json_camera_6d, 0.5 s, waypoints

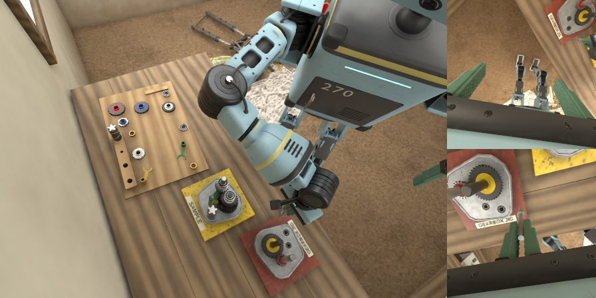R 199 185 728, -8 46 88, -47 -80 37, 9. L 475 89 506, -9 47 88, -94 -34 9, 110. Base. Camera 1624, 9 -47 -88
{"right": {"position": [0.199, 0.185, 0.728], "rotation": [-0.880, 0.382, -0.284, -0.468, -0.800, 0.374], "gripper": 0.009}, "left": {"position": [0.475, 0.089, 0.506], "rotation": [-0.341, 0.815, -0.469, -0.936, -0.341, 0.089], "gripper": 0.110}, "base": [0.000, 0.000, 0.000]}

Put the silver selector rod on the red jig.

{"right": {"position": [0.240, 0.261, 0.708], "rotation": [-0.879, 0.380, -0.288, -0.469, -0.797, 0.381], "gripper": 0.000}, "left": {"position": [0.475, 0.088, 0.506], "rotation": [-0.341, 0.814, -0.470, -0.936, -0.341, 0.088], "gripper": 0.110}, "base": [0.000, 0.000, 0.000]}
